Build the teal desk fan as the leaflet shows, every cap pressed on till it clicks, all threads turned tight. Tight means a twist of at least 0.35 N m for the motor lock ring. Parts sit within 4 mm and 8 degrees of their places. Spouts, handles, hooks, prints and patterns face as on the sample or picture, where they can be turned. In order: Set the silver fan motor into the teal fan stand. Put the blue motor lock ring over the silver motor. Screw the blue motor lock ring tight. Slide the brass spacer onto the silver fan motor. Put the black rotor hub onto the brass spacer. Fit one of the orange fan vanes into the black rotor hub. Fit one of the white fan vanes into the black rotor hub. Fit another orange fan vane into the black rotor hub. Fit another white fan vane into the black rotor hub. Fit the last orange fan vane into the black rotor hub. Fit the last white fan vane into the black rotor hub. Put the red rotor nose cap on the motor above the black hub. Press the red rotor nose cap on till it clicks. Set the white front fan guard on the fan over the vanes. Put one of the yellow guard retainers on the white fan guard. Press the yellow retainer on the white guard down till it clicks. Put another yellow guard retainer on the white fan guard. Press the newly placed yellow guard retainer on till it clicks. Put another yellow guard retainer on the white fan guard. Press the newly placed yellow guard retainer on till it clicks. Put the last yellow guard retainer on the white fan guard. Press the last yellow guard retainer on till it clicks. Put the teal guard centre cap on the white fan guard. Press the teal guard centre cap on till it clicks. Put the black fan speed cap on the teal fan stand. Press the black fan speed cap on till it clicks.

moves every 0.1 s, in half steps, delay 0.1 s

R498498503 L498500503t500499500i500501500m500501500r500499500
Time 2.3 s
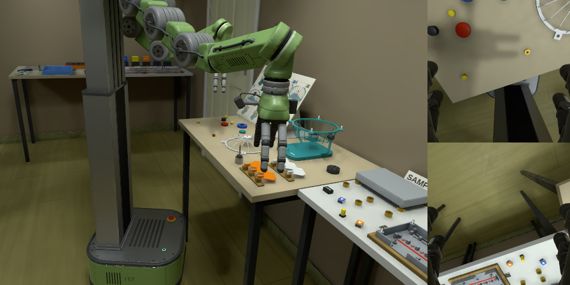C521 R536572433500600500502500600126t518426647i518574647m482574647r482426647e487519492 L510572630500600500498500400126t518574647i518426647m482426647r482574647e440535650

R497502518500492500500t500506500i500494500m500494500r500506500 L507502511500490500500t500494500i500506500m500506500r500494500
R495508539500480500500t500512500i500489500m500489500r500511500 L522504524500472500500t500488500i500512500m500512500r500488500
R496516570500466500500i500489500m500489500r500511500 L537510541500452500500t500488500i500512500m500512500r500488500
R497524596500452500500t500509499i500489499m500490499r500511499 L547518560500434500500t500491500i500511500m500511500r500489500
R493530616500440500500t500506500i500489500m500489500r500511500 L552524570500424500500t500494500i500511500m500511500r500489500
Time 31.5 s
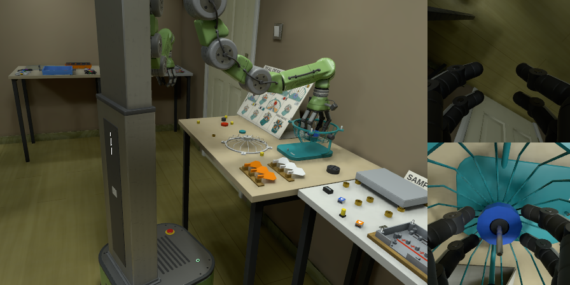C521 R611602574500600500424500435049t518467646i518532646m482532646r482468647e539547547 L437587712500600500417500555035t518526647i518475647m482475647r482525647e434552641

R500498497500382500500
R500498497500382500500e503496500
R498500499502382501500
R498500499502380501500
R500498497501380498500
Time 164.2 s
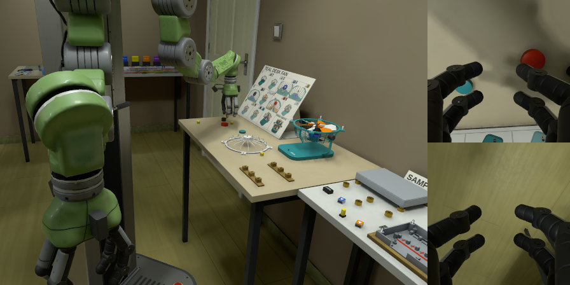C521 R460587343500600500569500573035t519474646i518525647m482525647r482475646e438549413 L522607645502600499465501594035t518526646i518474647m482474647r482526647e487545576

L472520552502468504500
L486510527502482504500
L494502508502494501500
hold
hold
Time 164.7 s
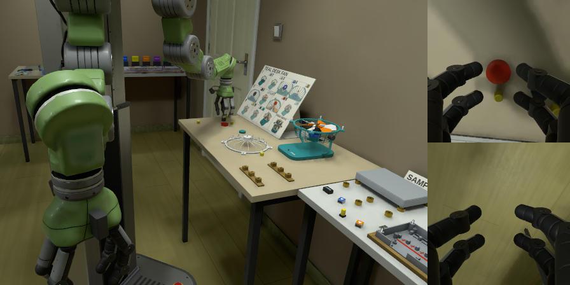C521 R460587343500600500569500573035t519474646i518525647m482525647r482475646e438549413 L518610652500600500452500587035t518526646i518474647m482474647r482526647e488544582

hold
hold
hold
L500500497
L500500497
hold
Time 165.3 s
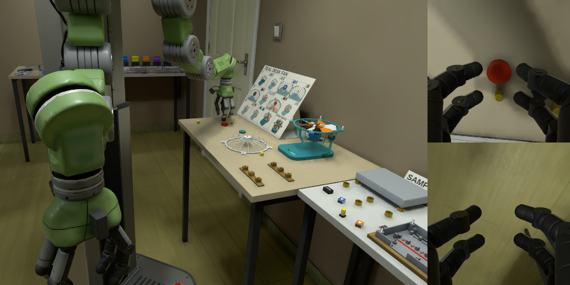C521 R460587343500600500569500573035t519474646i518525647m482525647r482475646e438549413 L518610652500600500452500588035t518526646i518474647m482474647r482526647e488544581

hold
L504524505t500498500i500504499m500504499r500496499
L510550510t500494499i500509498m500509498r500491498
L509558507t500499500i500503499m500503499r500497499
L505550504i500498500m500499500r500501500
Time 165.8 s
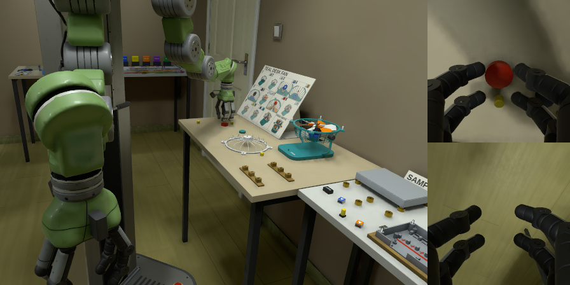C521 R460587343500600500569500573035t519474646i518525647m482525647r482475646e438549413 L520618653500600500452500588026t518522646i518480646m482480646r482520645e489544584

L500530500m500496501r500504501
hold
hold
hold
hold
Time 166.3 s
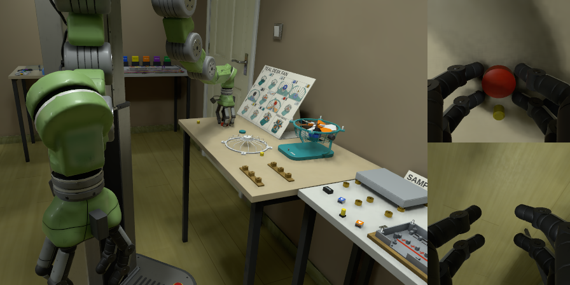C521 R460587343500600500569500573035t519474646i518525647m482525647r482475646e438549413 L520622653500600500452500588032t518524646i518476646m482476647r482524646e489544584

L500500500t500498500i500502500m500503500r500498500
L499502502t500492500i500507500m500505500r500492500
Lt500490500i500510500r500490500
Lt500495500i500504500m500505500r500495500
Lt500501500i500499500m500505500r500495500
Lt500499500i500502500m500501500r500499500
